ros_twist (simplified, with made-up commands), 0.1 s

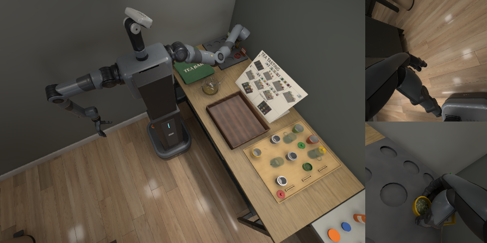R 257 -799 884, -1 -2 -100, 99 -11 -1, 48, tips 16 10 123, 26 75 125, 6 74 125, -14 43 56. L 96 473 682, -15 -50 -85, 44 -80 40, 96, tips 17 13 122, 29 -106 123, 6 -107 125, -18 -107 121. Base. Camera -696 79 2000, 39 -15 -91, -43 -90 -4

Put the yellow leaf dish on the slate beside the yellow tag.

right_twist: {linear: {x: 0.000, y: 0.000, z: 0.020}, angular: {x: 0.00, y: 0.00, z: 0.00}}
right_gripper: {position: 0.053}
right_thumb: {thumb_x: 0.000, thumb_y: -0.011, thumb_z: 0.000}
right_index: {index_x: 0.000, index_y: 0.000, index_z: 0.000}
right_middle: {middle_x: 0.000, middle_y: 0.000, middle_z: 0.000}
right_ring: {ring_x: 0.000, ring_y: 0.000, ring_z: 0.000}
left_twist: {linear: {x: 0.000, y: 0.000, z: 0.000}, angular: {x: 0.00, y: 0.00, z: 0.00}}
left_gripper: {position: 0.096}
left_thumb: {thumb_x: 0.000, thumb_y: 0.000, thumb_z: 0.000}
left_index: {index_x: 0.000, index_y: 0.000, index_z: 0.000}
left_middle: {middle_x: 0.000, middle_y: 0.000, middle_z: 0.000}
left_ring: {ring_x: 0.000, ring_y: 0.000, ring_z: 0.000}
cmd_vel: {linear: {x: 0.000, y: 0.000}, angular: {z: 0.00}}
